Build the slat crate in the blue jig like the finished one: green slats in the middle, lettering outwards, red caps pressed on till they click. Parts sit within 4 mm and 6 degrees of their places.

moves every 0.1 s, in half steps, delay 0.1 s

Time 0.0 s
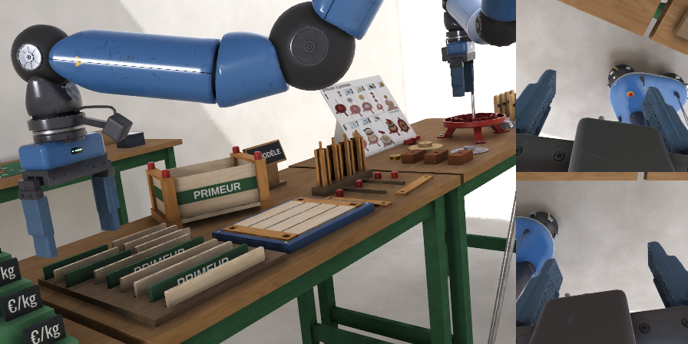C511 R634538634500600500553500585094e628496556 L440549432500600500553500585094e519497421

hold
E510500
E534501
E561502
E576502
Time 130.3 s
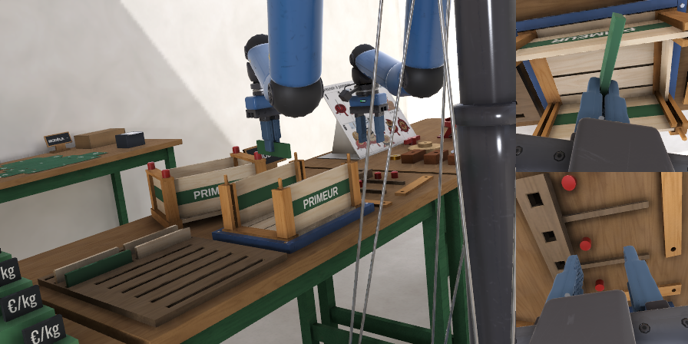C511 R576566660500600500574500433046e594520583 L512553598500600500585500553007e521514522

L597498543500468500500
L587500539501472499500
L562508527501480499500
L536514515501488499500
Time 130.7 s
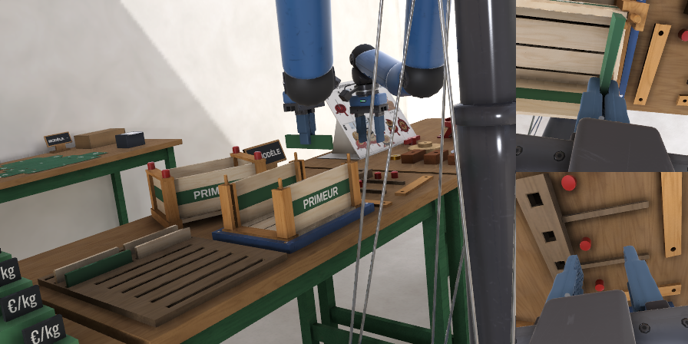C511 R576566660500600500574500433046e594520583 L532554607500600500571500571007e528510529

L515510507
hold
hold
hold
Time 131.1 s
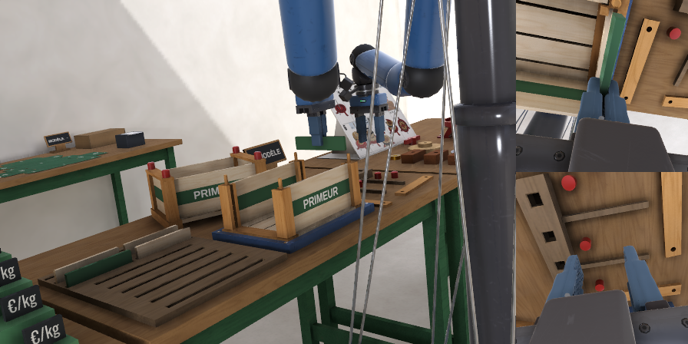C511 R576566659500600500574500433046e594520583 L535555608500600500568500573007e529510529

L500504500501498501500
L499510501503498506500
L499512501503500506500
L500514500504500504500
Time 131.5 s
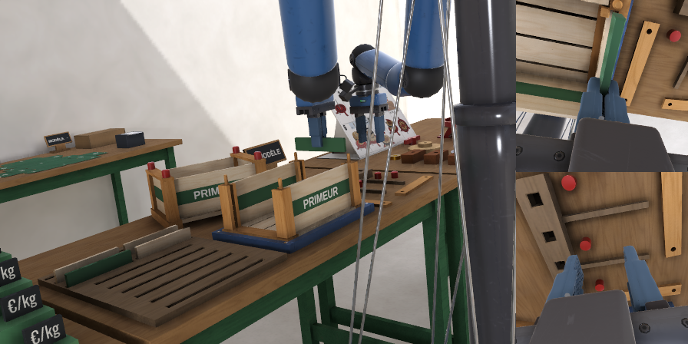C511 R576566660500600500574500433046e594520583 L535557608498600502567501574007e529510528

L501516499506500503500
L500516497
L499516499501500501500
L500516500
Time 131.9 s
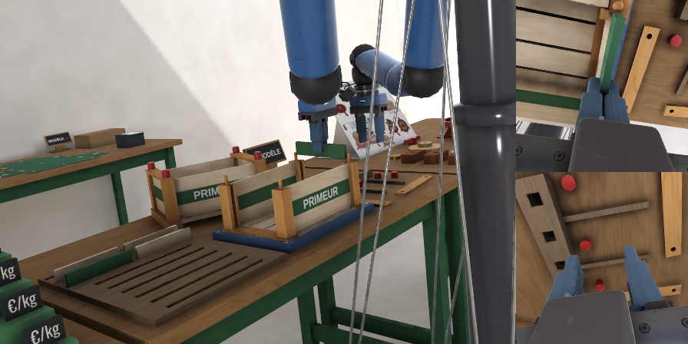C511 R576566659500600500574500433046e594520583 L535560608496600504567500574007e529511527

L501510499
L503504497
L503502497
L503502497
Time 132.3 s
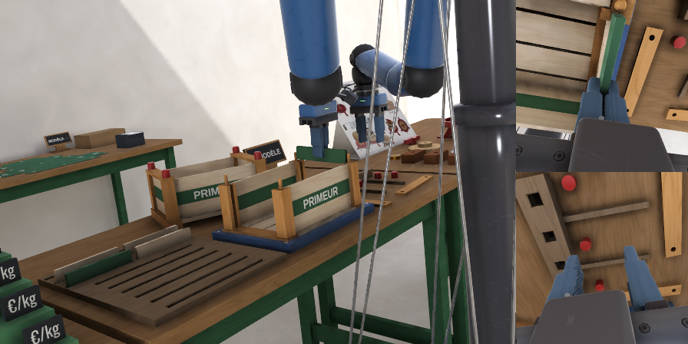C511 R576566660500600500574500433046e594520583 L535563608495600504567500574007e529512526

L501504499497500497500
L500506500496500496500
L499510501494500494500
L499514501494500494500
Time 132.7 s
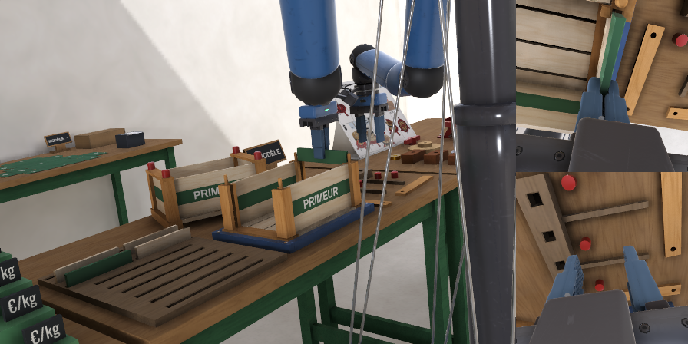C511 R576566659500600500574500433046e594520583 L535564608498600502567500574007e529511527

hold
hold
hold
L499500499
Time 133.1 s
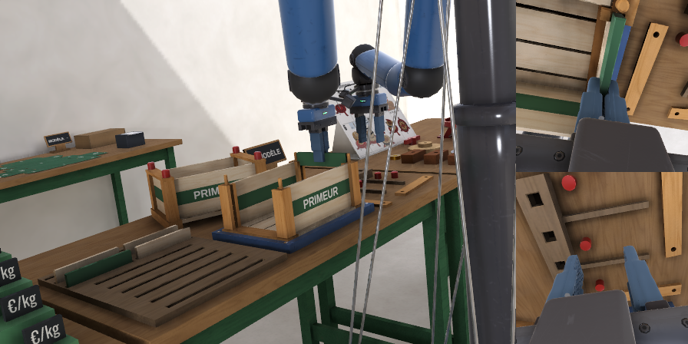C511 R576566660500600500574500433046e594520583 L535566608500600500567500574007e529511528

hold
hold
L500520500
L500542500
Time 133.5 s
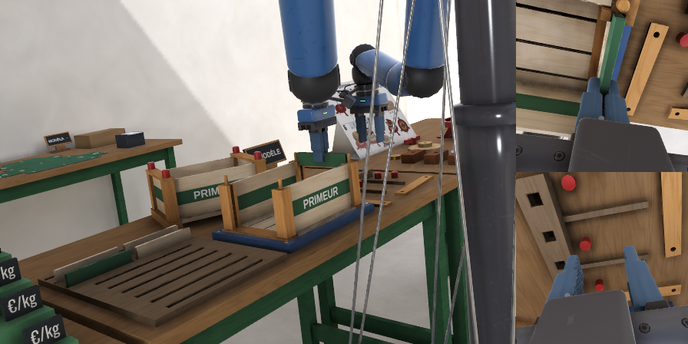C511 R576566660500600500574500433046e594520583 L535566608500600500567500574007e529511528

L500552500
L500552500
L500540500
L500526500
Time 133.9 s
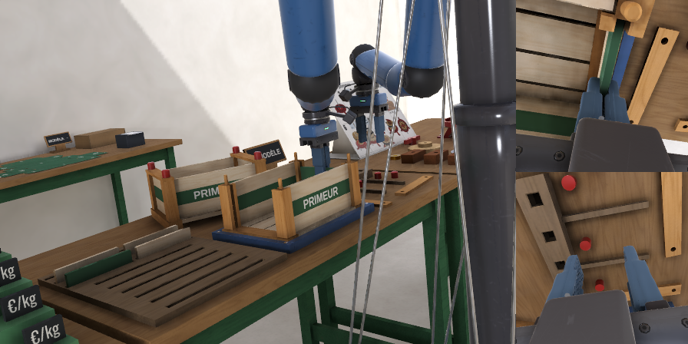C511 R576566660500600500574500433046e594520583 L535578608500600500567500574007e529510529

L500512500
hold
hold
L500500500500500500527
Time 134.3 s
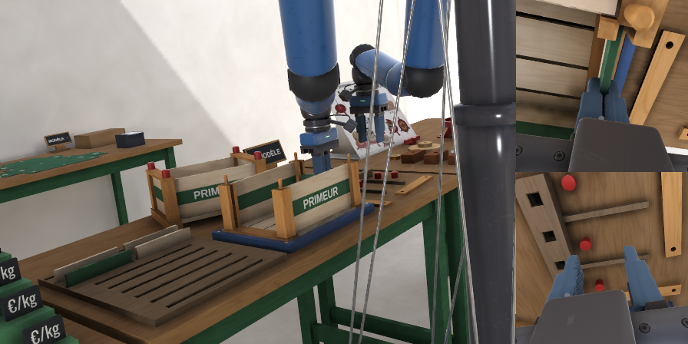C511 R576566659500600500574500433046e594520583 L535580608500600500567500574007e529510529

hold
hold
hold
hold
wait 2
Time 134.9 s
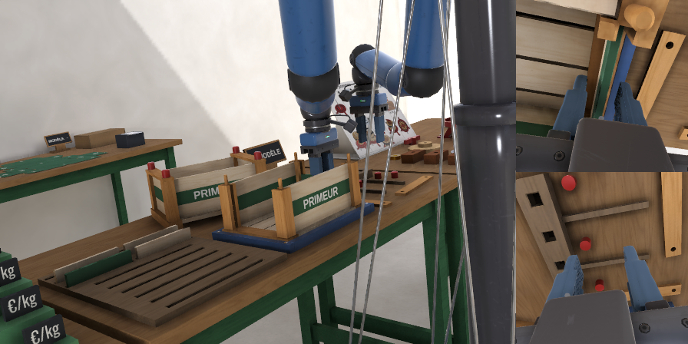C511 R576566660500600500574500433046e594520583 L535580608500600500567500574034e529510529

hold
L500488500
L500466500
L482448498500506500500
L451440497500516500500
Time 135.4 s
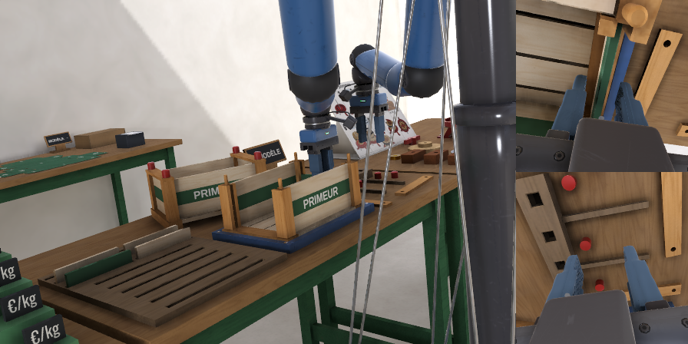C511 R576566660500600500574500433046e594520583 L535575608500600500568500573034e528511528

L427440495500522500500
L415442492499524499500
L410448486497524500500
L409458479499528501500
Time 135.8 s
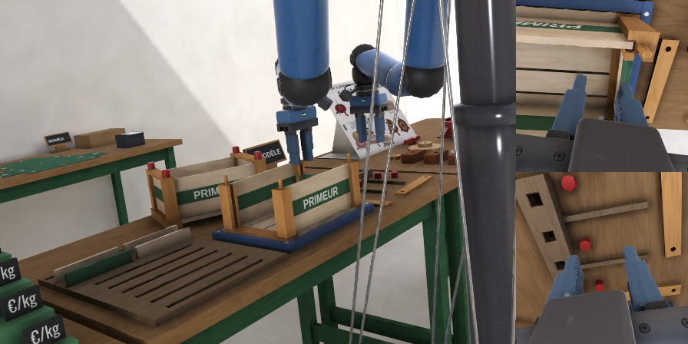C511 R576566659500600500574500433046e594520583 L518562607501600500579499561034e521511527

L409470471499530501500
L406482462500532500500
L406492457500532500500
L406498451499532501500
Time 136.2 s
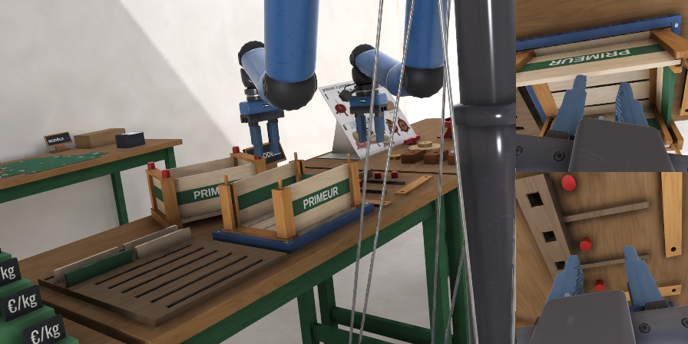C511 R576566660500600500574500433046e594520583 L497556600501600500591499541034e514513522

L406500451500532503500
L408500452500532500500
L408500452500534500500
L409502451499534501500
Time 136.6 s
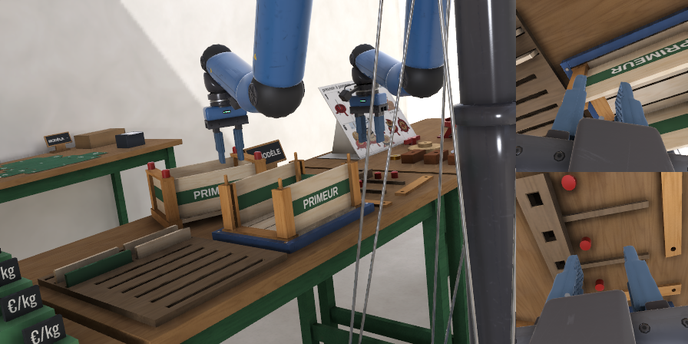C511 R576566659500600500574500433046e594520583 L476556589501600500599499517034e508514517

L412510448499532501500
L414516444501532501500
L415520443501532501500
L417522441499532501500
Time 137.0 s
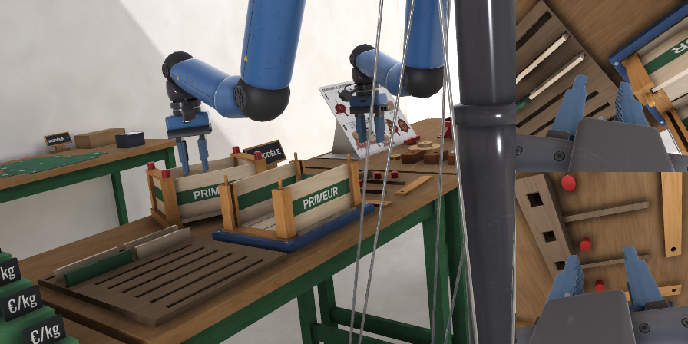C511 R576566660500600500574500433046e594520583 L456559577500600501600500491034e502515513

L417524441499532501500
L418524443499532501500
L418522443500530500500
L417522441501530501500
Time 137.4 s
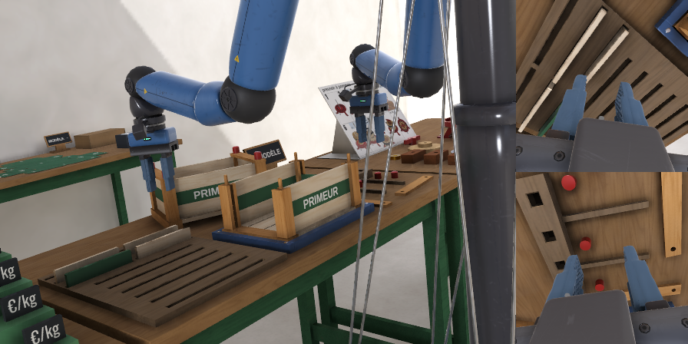C511 R576566659500600500574500433046e594520583 L437564564501600500595499467034e494513509

L417524441500532503500
L417524441499532501500
L421522443500532500500
L424520446501530501500
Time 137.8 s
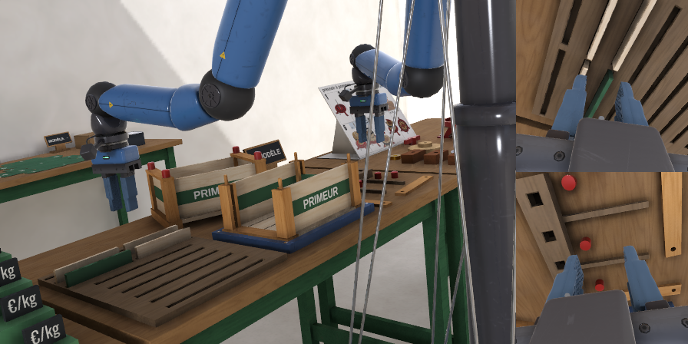C511 R576566659500600500574500433046e594520583 L419570550501600500584499446034e484509507

L436516456500524503500
L454512469499516501500
L474506481499510501500
hold
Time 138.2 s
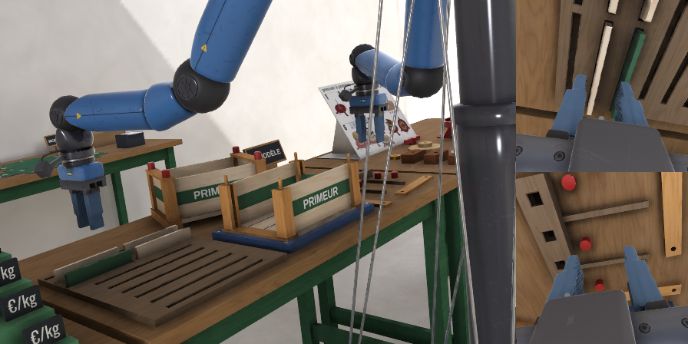C511 R576566659500600500574500433046e594520583 L406573542500600500574500433034e477505506

L499498499
hold
hold
L497520497
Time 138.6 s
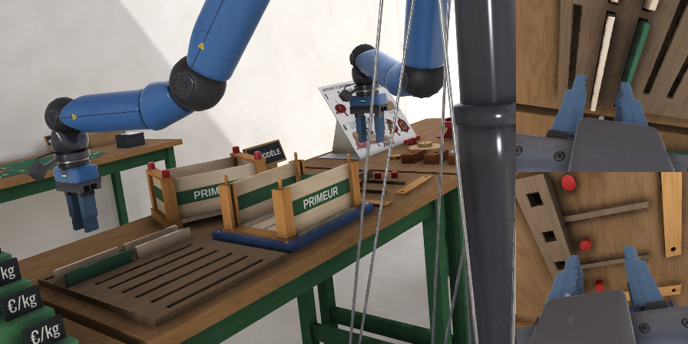C511 R576566660500600500574500433046e594520583 L405573541500600500573500432034e477505506

L494542494
L493554493
L493556493500500500487
L496550496
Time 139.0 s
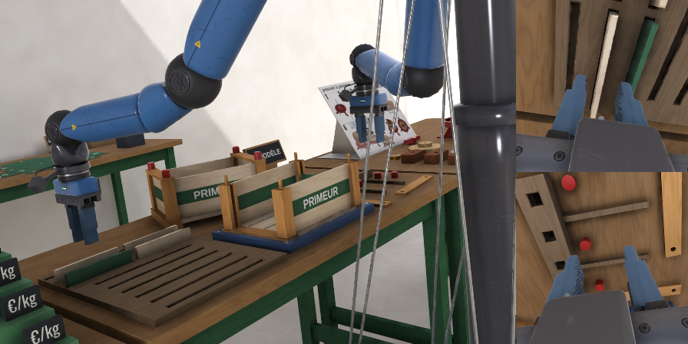C511 R576566659500600500574500433046e594520583 L404583540500600500573500432034e473503507

L499540499
L500534500
L501528499
L500514500
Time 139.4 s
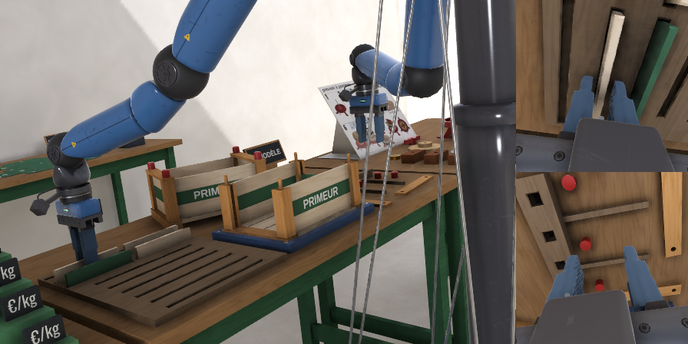C511 R576566660500600500574500433046e594520583 L404592539500600500573500432021e469498509

L500504500
hold
L501500499501500499479
hold
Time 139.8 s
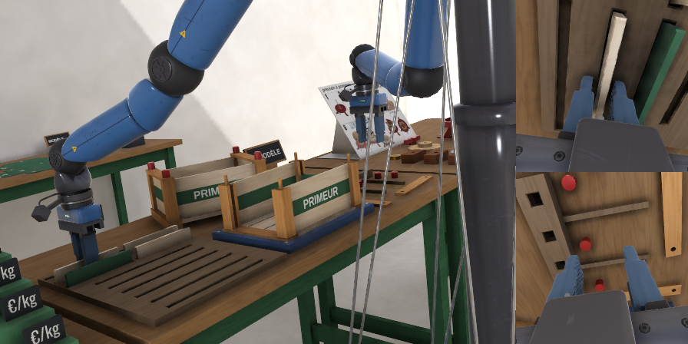C511 R576566659500600500574500433046e594520583 L404593539500600500573500432021e468498509

hold
hold
hold
hold
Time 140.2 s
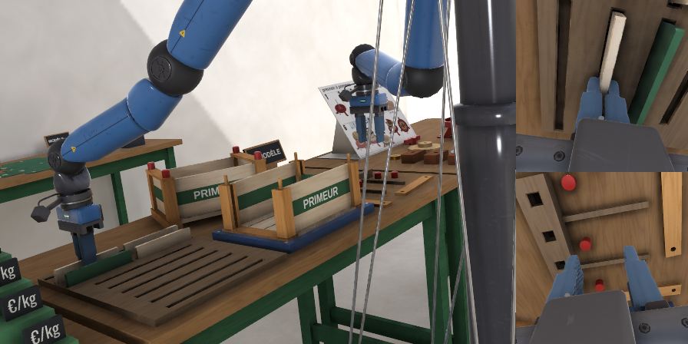C511 R576566660500600500574500433046e594520583 L404593539500600500573500432007e468498509

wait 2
L500478500
L500454500
L500432500
L501414501
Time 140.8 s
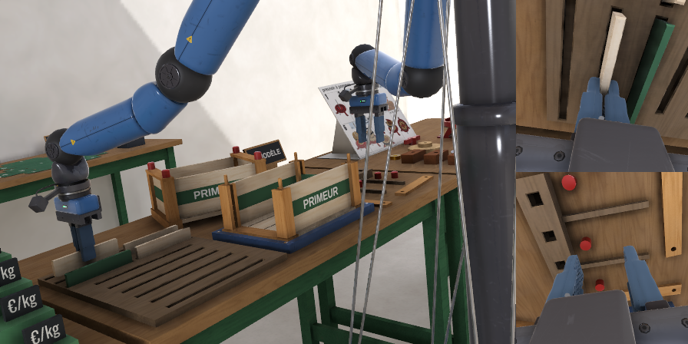C511 R576566660500600500574500433046e594520583 L404584539500600500573500432007e473503507

L504400502
L510396504500498500500
L529404516500490500500
L553418530499482499500
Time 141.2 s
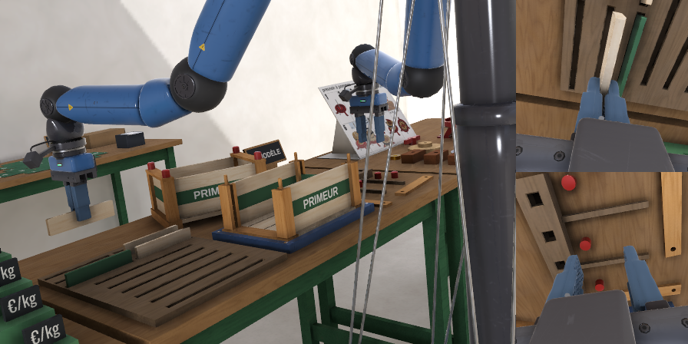C511 R576566659500600500574500433046e594520583 L407562541499600501576501435007e479507505

L577446540499474499500
L592474548499468499500
L598492551500466497500
L599498552501466499500
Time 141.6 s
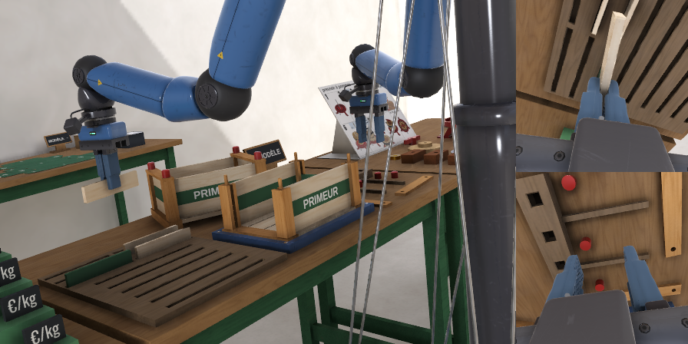C511 R576566660500600500574500433046e594520583 L426554551500600500588500453007e490513507

L599502552500466500500
L599502552500466500500
L599500552501466499500
L599500552501466499500
